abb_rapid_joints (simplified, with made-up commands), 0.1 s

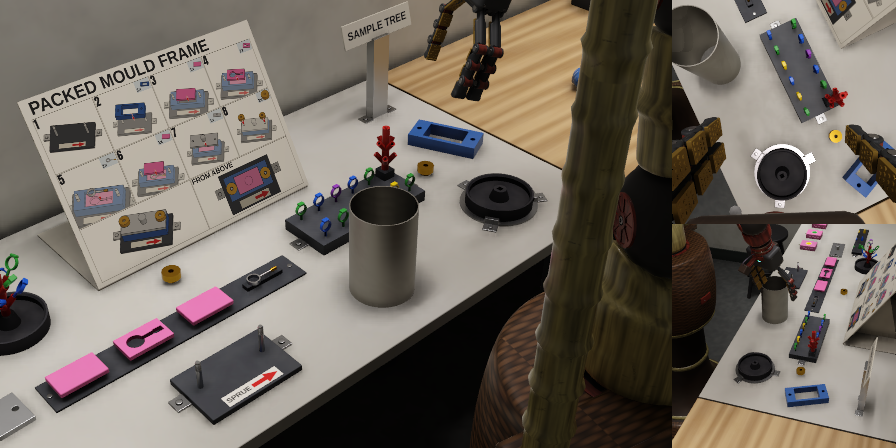R joints 21 12 32 83 23 56 -114, 606 -122 1060, 8 31 -95, 98 -17 2, 118. Torso joints 265. Camera -471 653 1739, 71 -38 -59, -48 -88 -1
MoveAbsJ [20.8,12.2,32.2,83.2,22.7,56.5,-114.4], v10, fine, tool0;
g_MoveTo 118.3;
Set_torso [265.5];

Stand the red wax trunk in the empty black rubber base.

MoveAbsJ [18.2,14.7,31.8,80.9,19.2,55.0,-113.6], v200, fine, tool0;
g_MoveTo 82.4;
